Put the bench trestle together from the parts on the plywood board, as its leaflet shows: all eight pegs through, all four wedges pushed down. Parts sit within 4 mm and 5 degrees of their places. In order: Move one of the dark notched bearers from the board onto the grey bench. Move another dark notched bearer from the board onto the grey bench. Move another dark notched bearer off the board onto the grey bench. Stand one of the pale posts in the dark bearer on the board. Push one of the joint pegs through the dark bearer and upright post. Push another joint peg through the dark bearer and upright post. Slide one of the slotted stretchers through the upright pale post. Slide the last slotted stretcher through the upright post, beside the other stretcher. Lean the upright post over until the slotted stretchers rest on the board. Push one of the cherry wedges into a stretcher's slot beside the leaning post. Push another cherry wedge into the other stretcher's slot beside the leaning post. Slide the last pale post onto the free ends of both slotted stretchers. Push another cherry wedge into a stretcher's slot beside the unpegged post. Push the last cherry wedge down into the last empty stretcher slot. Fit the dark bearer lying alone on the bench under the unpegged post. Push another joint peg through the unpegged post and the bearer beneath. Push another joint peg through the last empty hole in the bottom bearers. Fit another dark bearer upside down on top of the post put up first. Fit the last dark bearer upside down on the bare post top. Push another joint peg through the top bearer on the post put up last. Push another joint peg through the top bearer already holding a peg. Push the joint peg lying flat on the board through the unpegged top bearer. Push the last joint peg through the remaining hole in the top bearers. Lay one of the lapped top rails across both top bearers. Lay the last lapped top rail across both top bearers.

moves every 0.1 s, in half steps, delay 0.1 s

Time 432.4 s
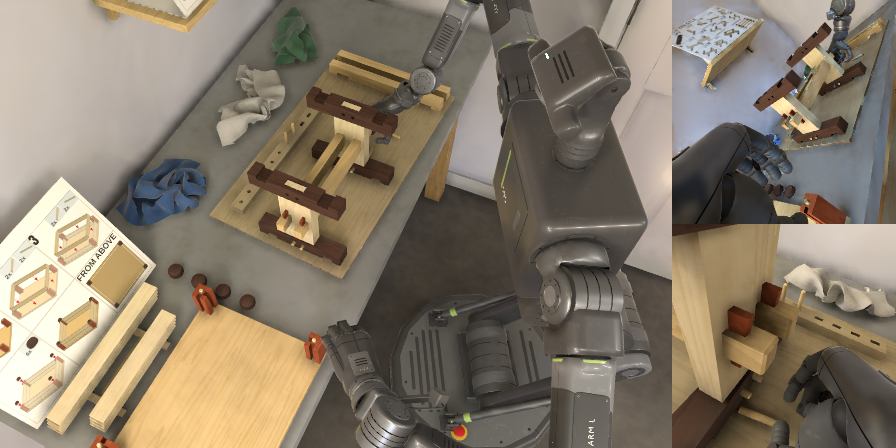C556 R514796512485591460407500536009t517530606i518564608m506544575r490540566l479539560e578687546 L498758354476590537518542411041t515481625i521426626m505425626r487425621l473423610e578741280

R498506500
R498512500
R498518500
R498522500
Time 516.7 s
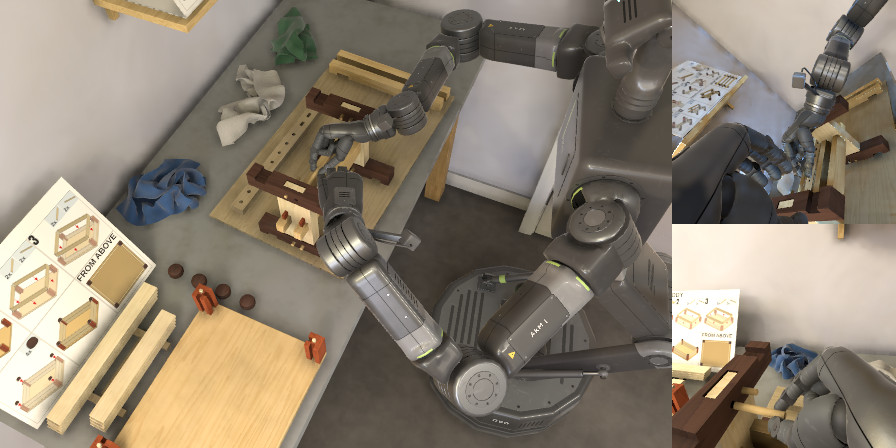C556 R483752456450569448416476549000t515538624i516557625m507545563r490543556l478542551e567732538 L497723412487590542494542409041t515481625i521426626m505425626r487425621l473423610e546736334

hold
R502496500
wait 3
R500498500
R500498498
R500498496
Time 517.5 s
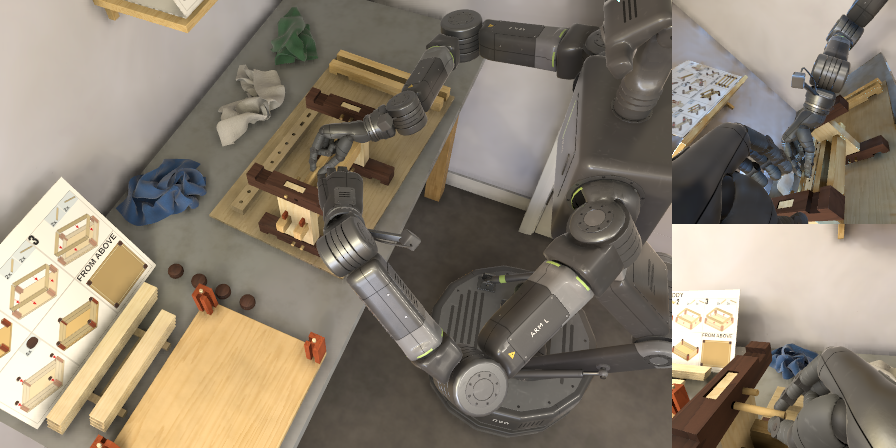C556 R482752456450569448416476549000t515538624i516557625m507545563r490543556l478542551e567732537 L497723412487590542494542409041t515481625i521426626m505425626r487425621l473423610e546736334

hold
R502498498t501509497i501493498
hold
R500498498
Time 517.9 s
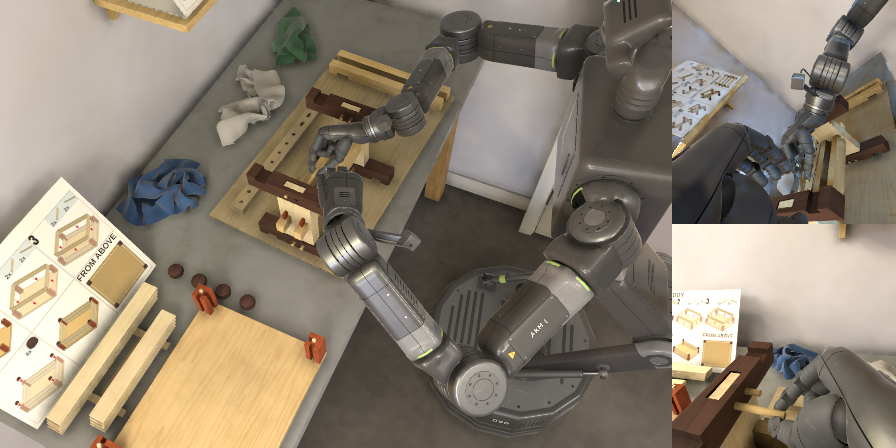C556 R482752455450569448416476549000t515539624i516557625m507545563r490543556l478542551e566732536 L497723412487590542494542409041t515481625i521426626m505425626r487425621l473423610e546736334

hold
R500496498
R502496500502500502500
hold
